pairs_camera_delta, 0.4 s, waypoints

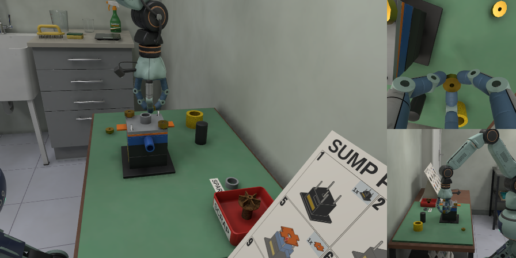R -126 -67 827, -6 89 46, -6 -46 89, 19, tips 0 -17 146, 15 9 146, -16 9 146. Base. Camera 435, 6 -89 -45

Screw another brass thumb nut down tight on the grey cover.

position x=+18 y=-22 z=-56 rotation rx=+2.6 ry=-43.9 rz=-22.1 grip=-15 thumb thumb_x=+0 thumb_y=+10 thumb_z=-5 index index_x=-13 index_y=-7 index_z=-7 middle middle_x=+13 middle_y=-8 middle_z=-7
